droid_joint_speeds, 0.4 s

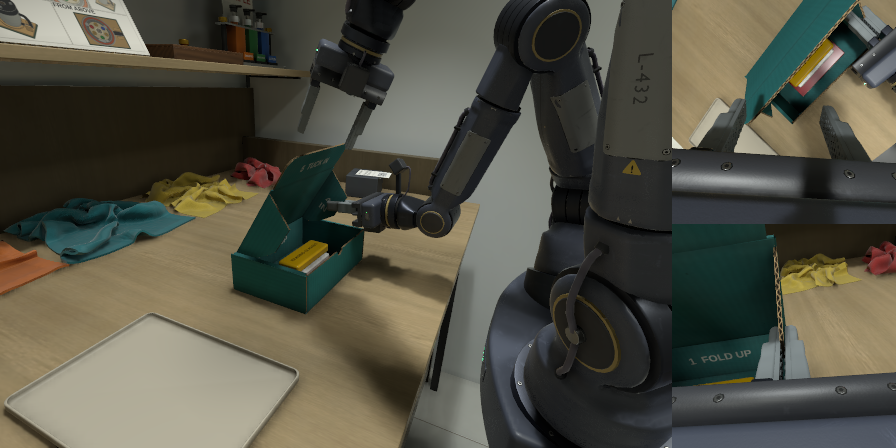R joints -60 57 -38 129 34 -64 7, 526 -69 118, 99 -3 -12, -4 -100 -4, 2. L joints -47 16 -14 89 -27 68 -15, 468 70 289, 40 -1 -92, -73 -60 -31, 70. Torso joints 451. Base. Camera 173 576 363, 44 -82 -36, -87 -49 4

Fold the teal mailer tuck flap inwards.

[0.00, 0.00, 0.00, 0.00, 0.00, 0.00, 0.00, 1.00, 0.28, 0.53, 0.19, -0.82, 0.22, 0.47, -1.16, 0.36, 0.000, 0.000, 0.000, 0.000]
